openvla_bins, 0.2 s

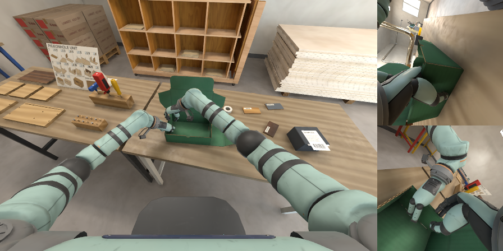R -89 -34 683, -8 53 85, -98 -17 2, 21, tips 13 22 104, 18 56 105, 3 56 105. L -113 30 726, 5 24 97, -100 -6 6, 3, tips 12 -31 104, 17 -46 104, 3 -47 104. Base. Head 0 49. Camera 608, 0 -62 -78

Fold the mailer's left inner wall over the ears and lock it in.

127 128 128 128 128 128 71 128 128 128 128 128 128 128 128 128 127 128 128 128 124 131 0 128 128 128 128 128 128 128 128 128 128 128 128 128 128
